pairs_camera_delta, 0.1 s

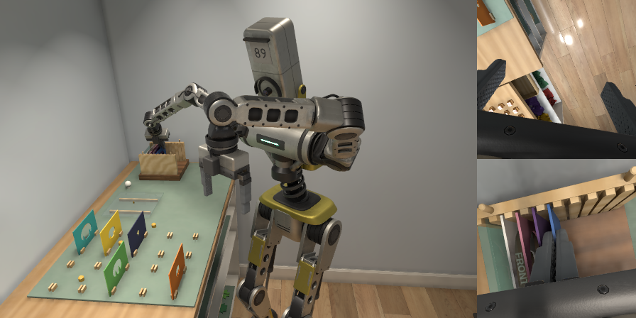R -391 -64 1943, 10 58 81, 99 1 -13, 2. L -29 89 849, 4 91 41, 72 26 -65, 110. Base. Camera 860, -4 -91 -41

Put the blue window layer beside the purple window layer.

R: position x=+1 y=+3 z=+1 grip=-2 | L: position x=+0 y=+0 z=+0 | base forward=+0 left=+0 turn_left=+0.0
